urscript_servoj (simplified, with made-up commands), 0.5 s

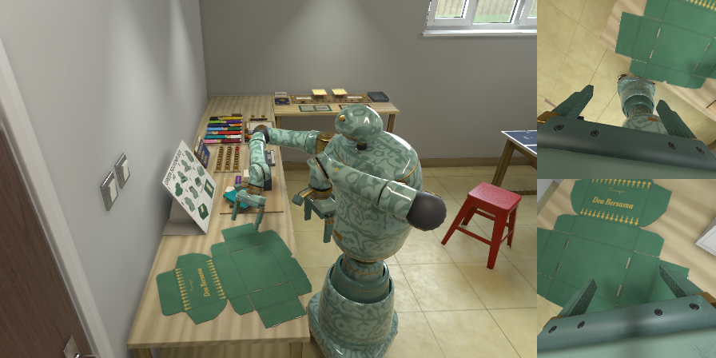R joints 101 52 -99 124 82 -69 70, 509 -146 115, 43 30 -85, 48 -87 -6, 110. L joints 148 49 -109 121 160 -110 102, 388 202 305, 0 0 -100, 0 -100 0, 110. Torso joints 258. Base. Camera 862 958 990, -33 -80 -50, -92 38 0
right: servoj([1.7612, 0.9145, -1.7226, 2.1646, 1.4278, -1.1968, 1.2281])
right: rq_move(0)
left: servoj([2.5812, 0.8489, -1.9065, 2.1050, 2.7866, -1.9169, 1.7850])
left: rq_move(0)
set_torso([0.258])
set_base([0.000, 0.000, 0.0000])

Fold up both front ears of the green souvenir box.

right: servoj([1.7196, 0.9239, -1.7552, 2.1614, 1.8255, -1.5934, 1.6485])
set_base([0.000, 0.000, 0.0006])
